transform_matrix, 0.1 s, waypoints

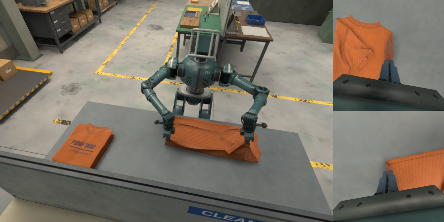R 563 -146 879, 0 1 -100, -100 0 0, 4. L 569 356 994, 0 25 -97, 100 -4 -1, 3. Base. Camera 1331 -38 1906, -71 -11 -70, -19 98 3
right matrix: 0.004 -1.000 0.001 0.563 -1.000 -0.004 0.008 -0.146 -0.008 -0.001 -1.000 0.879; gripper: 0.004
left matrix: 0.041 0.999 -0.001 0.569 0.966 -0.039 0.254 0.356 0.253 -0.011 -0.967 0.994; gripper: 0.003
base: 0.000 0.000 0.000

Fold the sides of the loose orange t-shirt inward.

right matrix: 0.004 -1.000 0.001 0.554 -1.000 -0.004 0.008 -0.147 -0.008 -0.001 -1.000 0.881; gripper: 0.000
left matrix: 0.029 1.000 -0.002 0.552 0.967 -0.028 0.254 0.355 0.254 -0.009 -0.967 0.998; gripper: 0.000
